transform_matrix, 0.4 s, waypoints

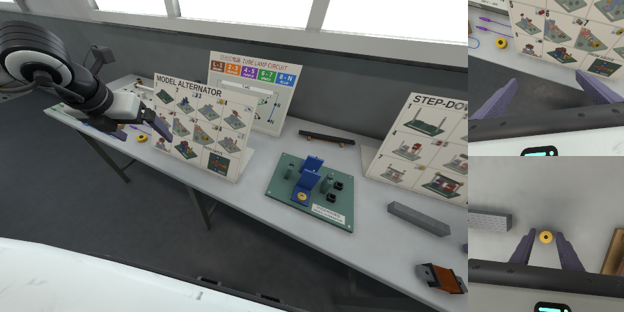R 360 -611 18, 0 0 -100, -42 -91 0, 46. L 429 342 192, 41 7 -91, 18 -98 0, 128. Base. Head 12 48. Camera 147 17 496, 65 14 -75, 21 -98 0
right matrix: 0.909 -0.417 0.001 0.360 -0.417 -0.909 -0.002 -0.611 0.002 0.002 -1.000 0.018; gripper: 0.046
left matrix: 0.895 0.176 0.410 0.429 0.160 -0.984 0.072 0.342 0.417 0.001 -0.909 0.192; gripper: 0.128
base: 0.000 0.000 0.000
head: 0.214 0.844

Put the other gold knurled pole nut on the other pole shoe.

right gripper: 0.000
